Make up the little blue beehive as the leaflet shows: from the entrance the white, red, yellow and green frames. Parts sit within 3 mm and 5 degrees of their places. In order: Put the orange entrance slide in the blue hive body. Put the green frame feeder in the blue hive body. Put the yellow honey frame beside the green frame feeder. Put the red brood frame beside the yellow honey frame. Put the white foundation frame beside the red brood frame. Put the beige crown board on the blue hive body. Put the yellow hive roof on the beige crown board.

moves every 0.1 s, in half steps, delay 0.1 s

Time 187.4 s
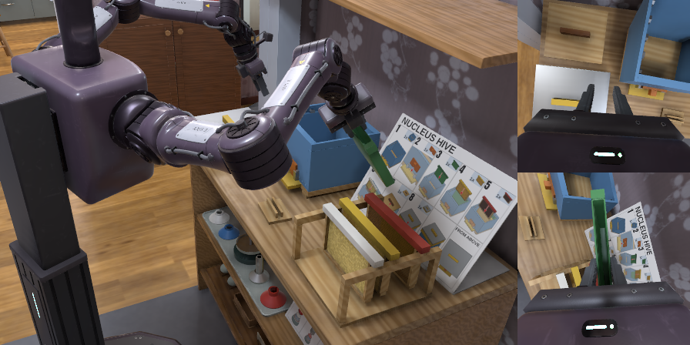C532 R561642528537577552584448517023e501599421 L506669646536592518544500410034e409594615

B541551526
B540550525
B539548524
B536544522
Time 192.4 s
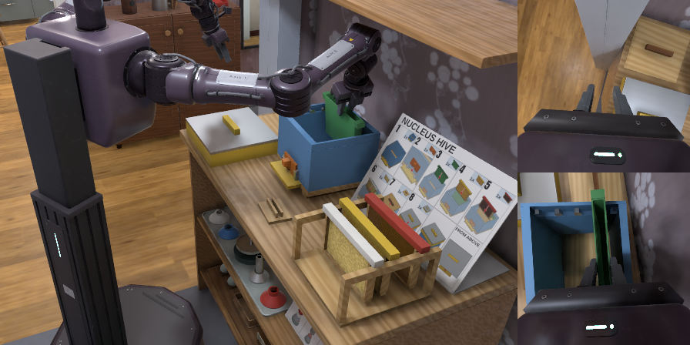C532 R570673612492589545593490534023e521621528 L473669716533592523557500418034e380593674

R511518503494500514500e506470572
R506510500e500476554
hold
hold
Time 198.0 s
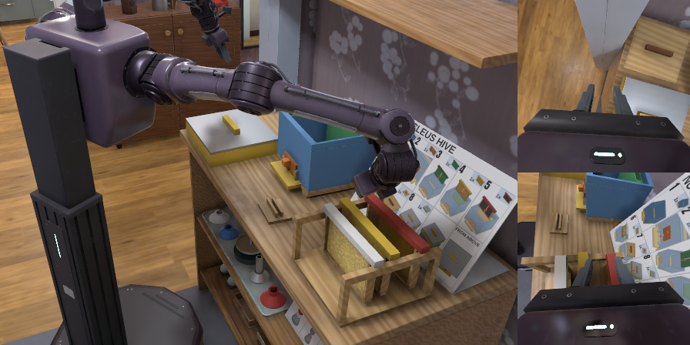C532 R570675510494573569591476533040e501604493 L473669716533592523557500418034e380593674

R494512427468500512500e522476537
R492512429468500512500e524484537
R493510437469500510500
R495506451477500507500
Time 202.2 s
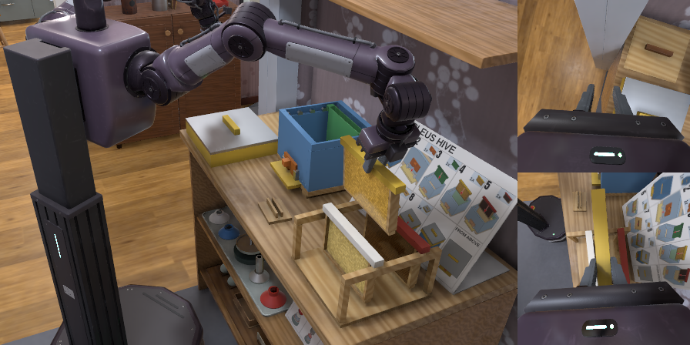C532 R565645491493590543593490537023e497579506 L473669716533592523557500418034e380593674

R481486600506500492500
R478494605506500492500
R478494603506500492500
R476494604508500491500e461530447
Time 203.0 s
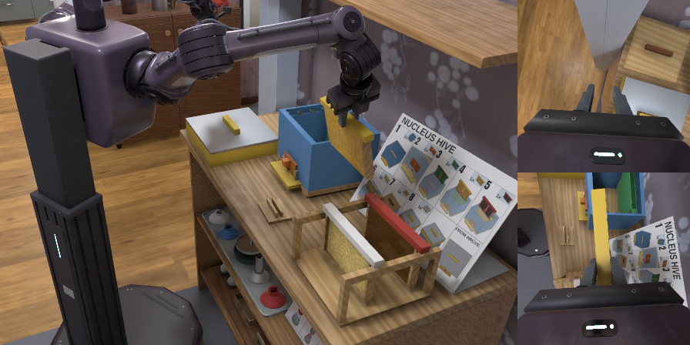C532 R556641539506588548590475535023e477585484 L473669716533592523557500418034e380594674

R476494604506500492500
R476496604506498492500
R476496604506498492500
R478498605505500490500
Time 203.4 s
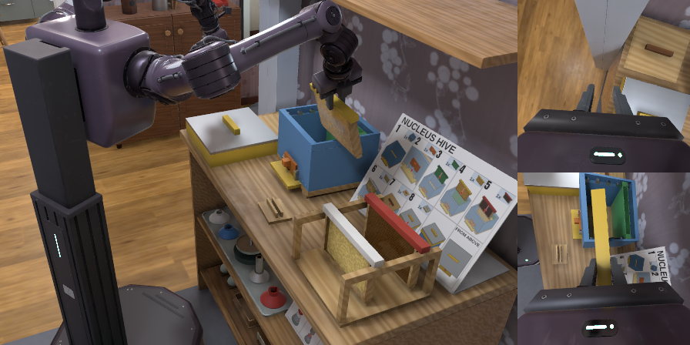C532 R552641560511586550589469534023e480591483 L473669716533592523557500418034e380594674

R480502605505500490500
R482506604506500492500
R484508603506500492500
R487510598506500492500
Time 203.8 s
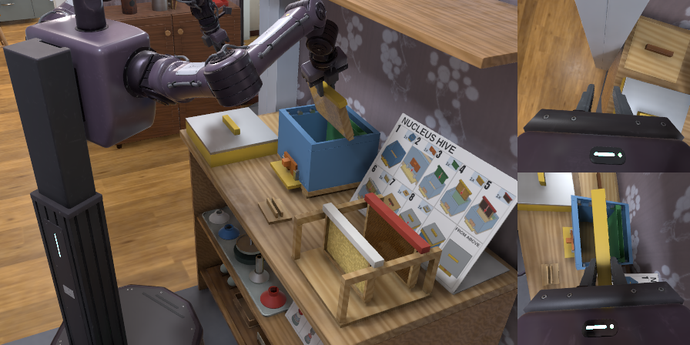C532 R549642584517584552587462532023e490596487 L473669716533592523557500418034e380593674

R488510588506500492500
R489508566
R492504542503498497500
R496500520503500497500
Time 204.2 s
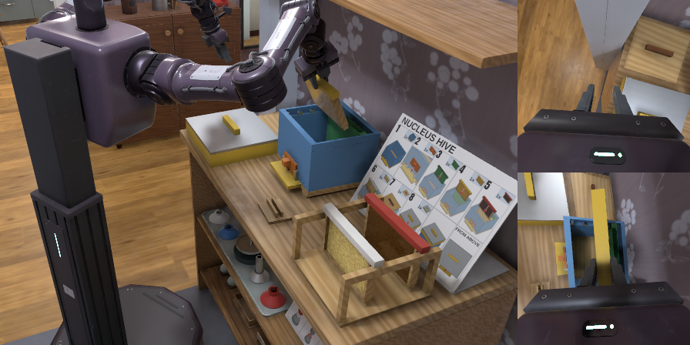C532 R548645601520582554585458531023e503603496 L473670716533592523557500418034e380593674

hold
hold
hold
R495498497
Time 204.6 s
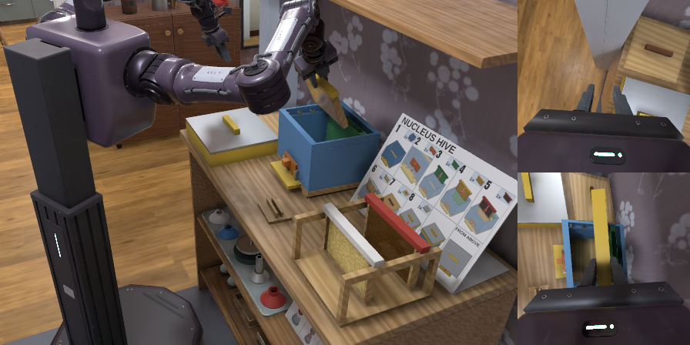C532 R548645603521581554585457531023e505605498 L473669716533592523557500418034e380593674

hold
R496508499503498497500
R497524499
R508542500
R523552507499500503500
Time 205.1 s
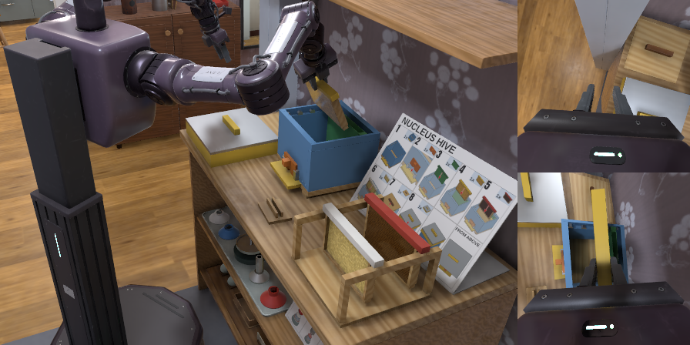C532 R548649603521581555584456531023e504606497 L473669716533592523557500418034e380593674

R529550512495500506500
R525542507497502511500
R518534503498502513500e539610557
R509528503496498514500e531590559
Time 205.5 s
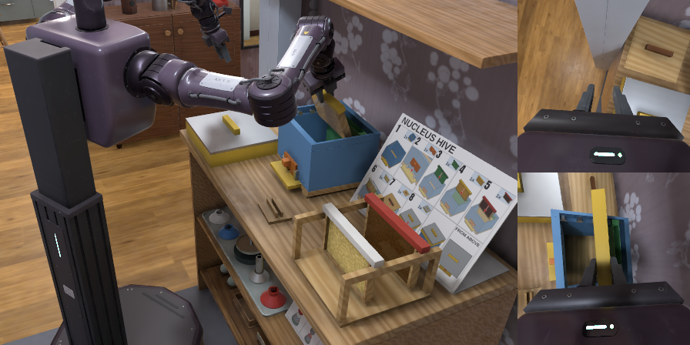C532 R554659606517583553587462532023e511617503 L473670716533592523557500418034e380593674

R504524507496496514500e524536551
R508520506497500516500e520496538
R510520505497500516500e519482534
R512520505495500516500e518478536
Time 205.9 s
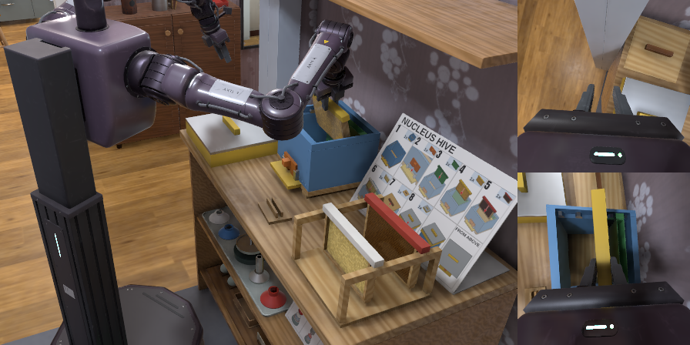C532 R557665607506587549591475534023e516627513 L473669716533592523557500418034e380593674

R512522505495502516500e517474541 Le508502498
R512524505495502516500e516476545 Le510502497
R512526505495500516500e516478552 Le508502498
R509524503496500514500e513480548
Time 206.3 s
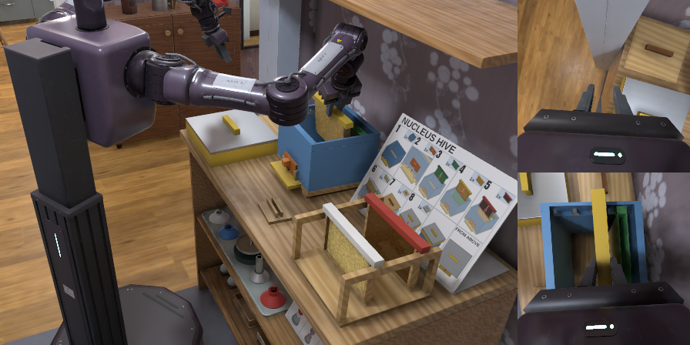C532 R561672608492589544593492535023e520621523 L473669716533592523557500418034e380593674

R507516502497502509500e511484541 Le508502498
R499510498497502505500e506490527
Re502498514 Le507510496
hold
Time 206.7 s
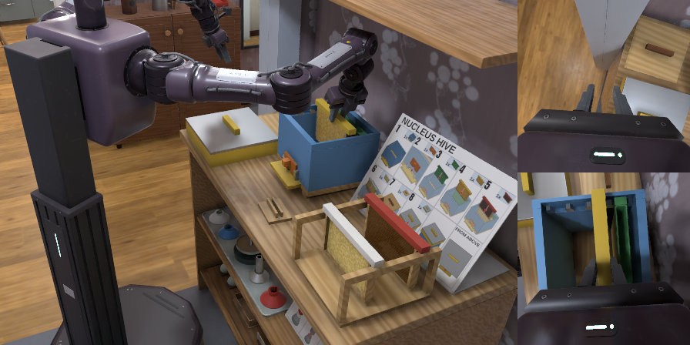C532 R563676609486590541594499535023e521619527 L473669716533592523557500418034e380592674

R497496497
hold
R496500499
R496504499501498502500
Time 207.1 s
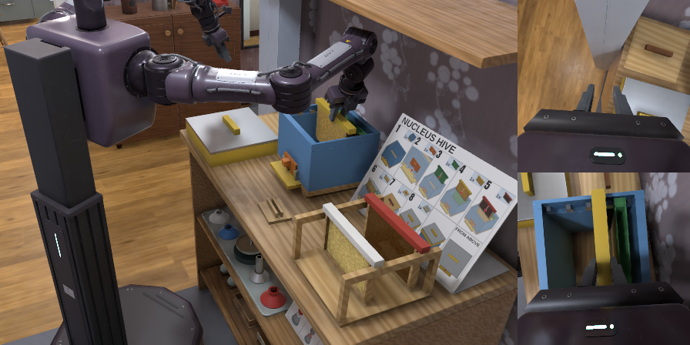C532 R563676609486590541594499534023e521619527 L473669716533592523557500418034e380593674

R496510499501498504500
R496518499e499496511
R496520499e503496503
R496516499e503498503
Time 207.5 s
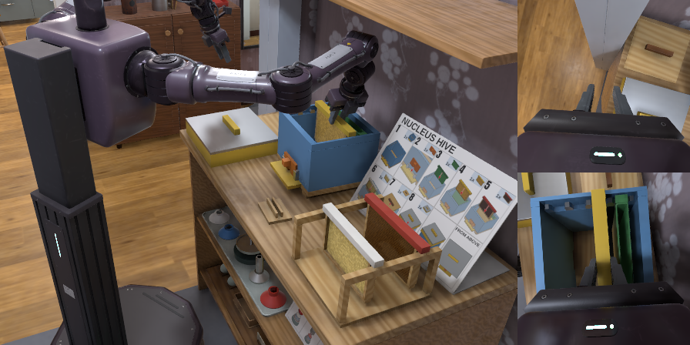C532 R563679609484590541594500535023e521619528 L473670716533592523557500418034e380593674

R495518497500500500510e502496506
R496512499501500502507e505500509
hold
R496500499502500499500
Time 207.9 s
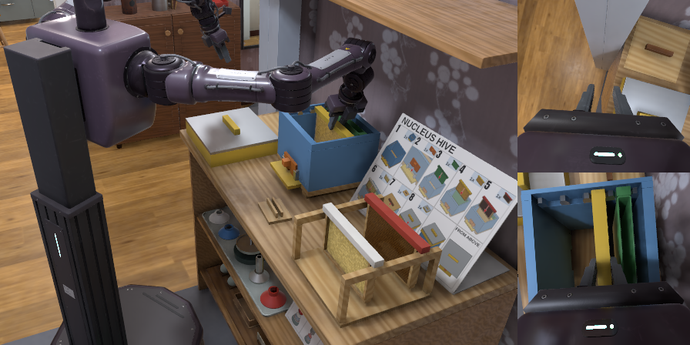C532 R563683609484590541594501535024e521619528 L473669716533592523557500418034e380593674

hold
hold
R497500499
hold
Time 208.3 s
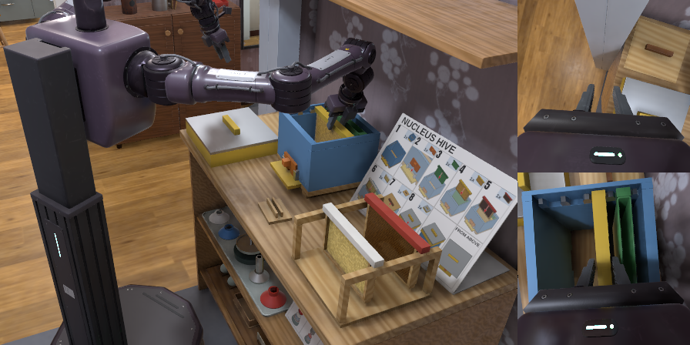C532 R563683609484590542594500535030e521619527 L473669716533592523557500418034e380593674

hold
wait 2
R497478499
R497454497e502478506
R497442482508500498500e493474479
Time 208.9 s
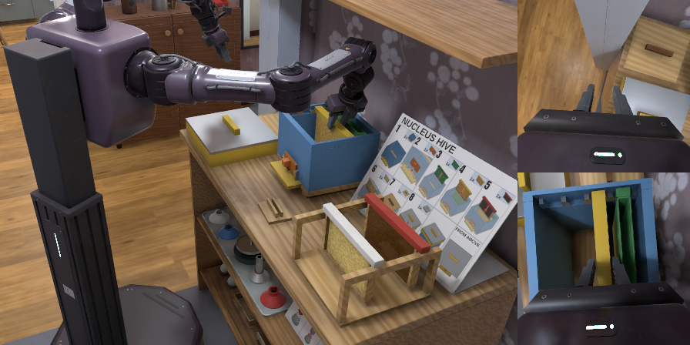C532 R563681609484590542594500535030e521619527 L473669716533592523557500418034e380594674

R497446465515500495509e486486454
R501466449525500494500
R502484441533500492500
R502492434535500491500
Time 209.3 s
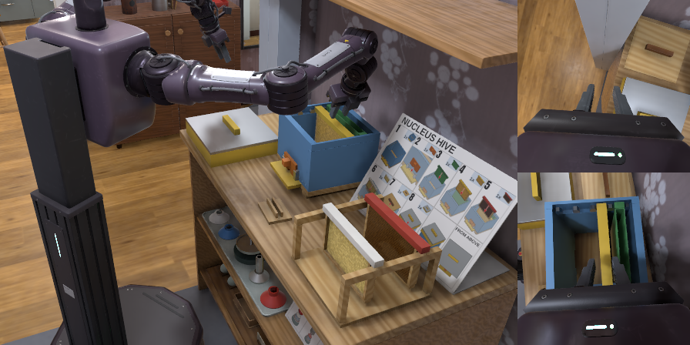C532 R563670602487585552594493535030e517617516 L473669716533592523557500418034e380593674

R502492434535500491500
R505494429535500491500
R507494422535500491500
R512496410533502492500
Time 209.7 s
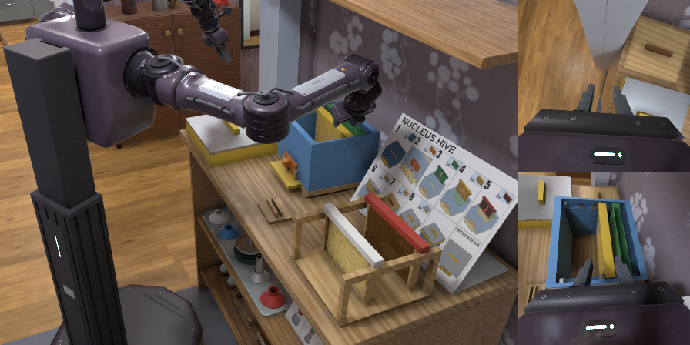C532 R565668587492569572593478531039e505623496 L473669716533592523557500418034e380593674

R516498403529502491500e456520461
R519500400520502492500
R519502400512504492500
R519506400501504496500
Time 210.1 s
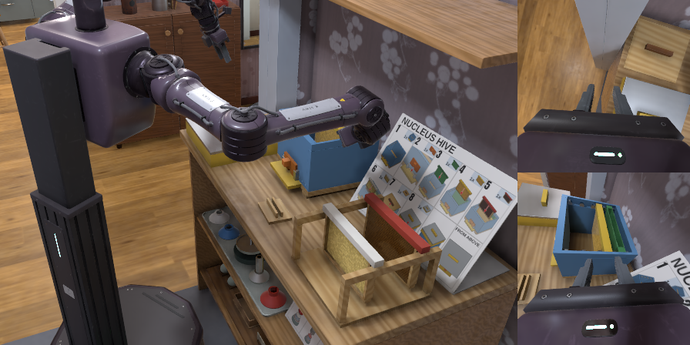C532 R569668566498552585591466523039e495626486 L473669716533592523557500418034e380594674

R521508399491502497500
R521510399479502498500
R520512402470504499500
R513510422473502500500
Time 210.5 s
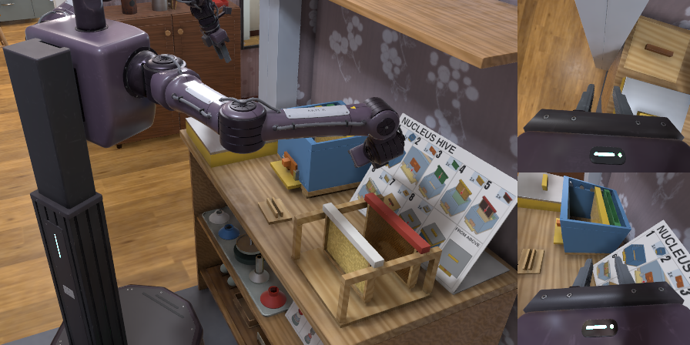C532 R574669543502557582591464523039e496620486 L473669716533592523557500418034e380594674

R508510445477500501500
R507510454477500501500
R505510456475502501500
R503510457475502501500
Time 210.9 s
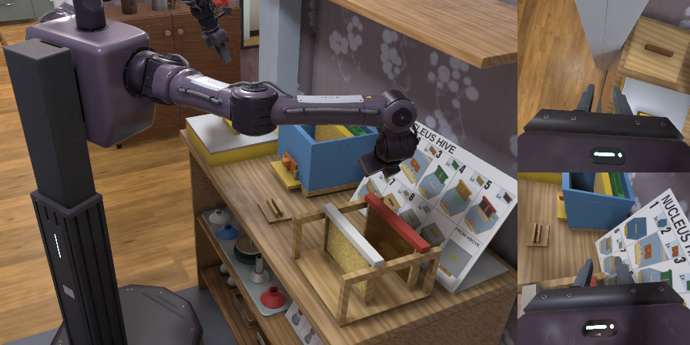C532 R578671528503571570591469528039e501614492 L473669716533592523557500418034e380594674

R505508455475500501500
R505508455475500501500e515460527
R505512450471500501500e510458524
R507508450468500499500e508458525
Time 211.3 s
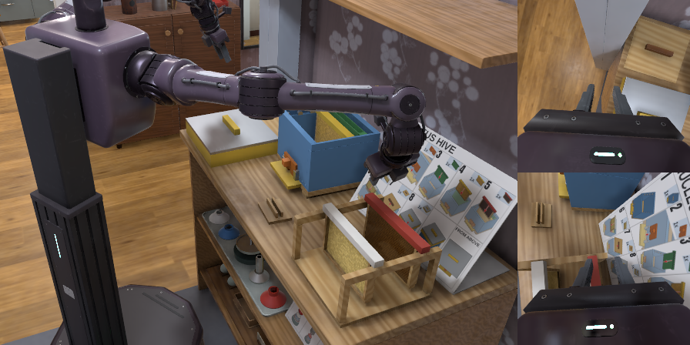C532 R580673517502585553591477533039e505605498 L473669716533592523557500418034e380594674

R509508447466500500500e510456531
R510510445465500501500e514462538
R512512444463502501500e520474544
R514510443463502501500
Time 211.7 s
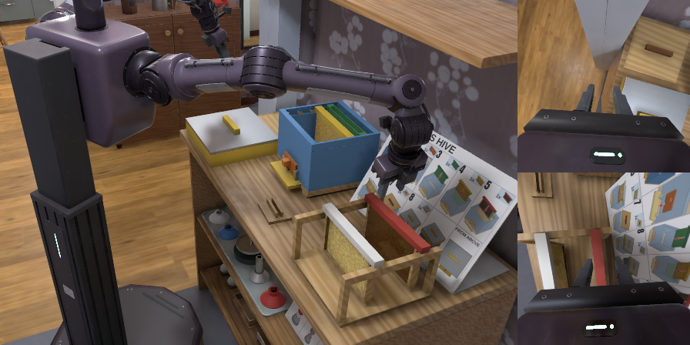C532 R583675506501594533591485538039e507598503 L473669716533592523557500418034e380593674

R513510448465500501500
R511510455469500501500
R508506466477500501500
R505502475483500499500
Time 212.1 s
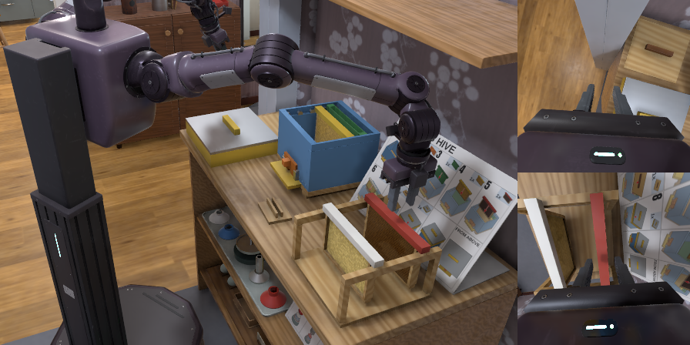C532 R587677495500600507592497540039e511596512 L473669716533592523557500418034e380594674

hold
hold
hold
R496502499
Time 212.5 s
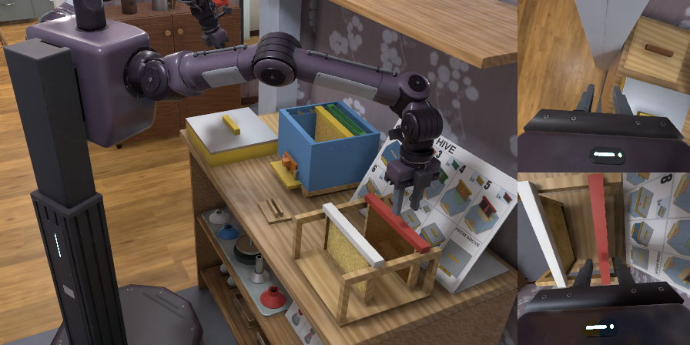C532 R588677492500600500592500540039e512596514 L473669716533592523557500418034e380594674

R496504499
R493516498
R493532498
R493542498500498500500
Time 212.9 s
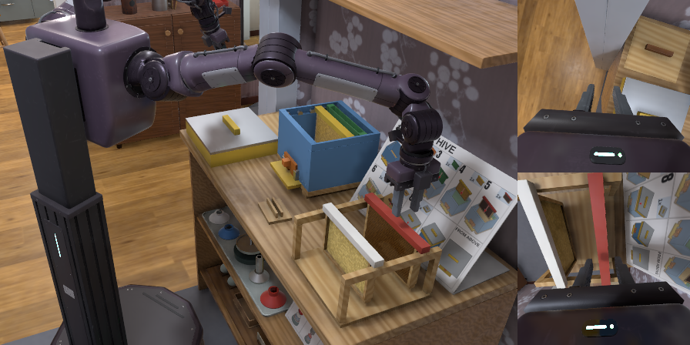C532 R588680492500600500592500540039e512598513 L473669716533592523557500418034e380594674

R495544497
R496540499500500500500
R496530501
R494516500
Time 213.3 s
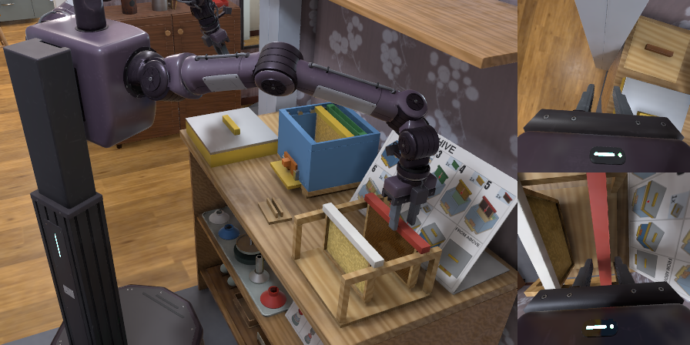C532 R588688492499600500591501540039e513602512 L473669716533592523557500418034e380594674

R494504500
hold
R496500499500500500460
hold
